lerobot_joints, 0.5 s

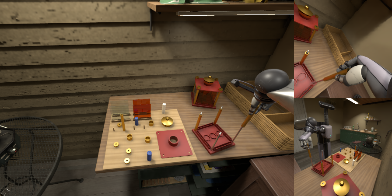R joints 136 70 55 91 68 89 -102, 510 -433 230, 4 1 -100, 47 -88 1, 6, tips 13 29 105, 20 46 106, 5 49 105, -8 36 48. Torso joints 738. Base. Camera 137 -4 594, 79 -2 -61, -2 -100 0
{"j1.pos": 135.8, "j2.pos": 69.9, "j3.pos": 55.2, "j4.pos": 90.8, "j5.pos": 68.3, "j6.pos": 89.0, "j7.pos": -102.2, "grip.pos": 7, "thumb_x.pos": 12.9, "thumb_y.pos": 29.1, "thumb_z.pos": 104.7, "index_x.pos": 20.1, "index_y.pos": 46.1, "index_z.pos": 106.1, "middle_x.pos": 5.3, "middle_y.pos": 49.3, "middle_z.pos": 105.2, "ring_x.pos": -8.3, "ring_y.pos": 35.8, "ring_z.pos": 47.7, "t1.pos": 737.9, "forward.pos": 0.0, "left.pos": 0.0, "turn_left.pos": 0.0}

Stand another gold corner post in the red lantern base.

{"j1.pos": 129.9, "j2.pos": 73.0, "j3.pos": 50.8, "j4.pos": 95.5, "j5.pos": 63.7, "j6.pos": 81.2, "j7.pos": -95.1, "grip.pos": 0, "thumb_x.pos": 14.1, "thumb_y.pos": 36.1, "thumb_z.pos": 102.6, "index_x.pos": 19.4, "index_y.pos": 41.2, "index_z.pos": 104.1, "middle_x.pos": 5.0, "middle_y.pos": 45.5, "middle_z.pos": 103.3, "ring_x.pos": -8.3, "ring_y.pos": 35.3, "ring_z.pos": 48.0, "t1.pos": 737.9, "forward.pos": -0.1, "left.pos": -0.2, "turn_left.pos": 0.0}
